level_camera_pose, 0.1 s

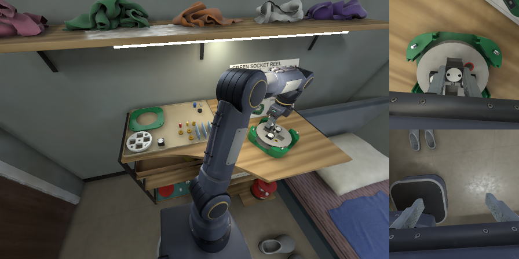R 419 467 -350, 0 100 0, 20 0 -98, 110. L 366 440 448, 0 100 0, 79 0 61, 29. Base. Head 78 47. Camera 1308, 0 73 68, 100 0 0
R605617163500600500520500402110 L592610362500600500579500561029 B500500500 E500500

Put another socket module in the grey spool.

R605617162500600500520500402110 L592613362500600501579500561000
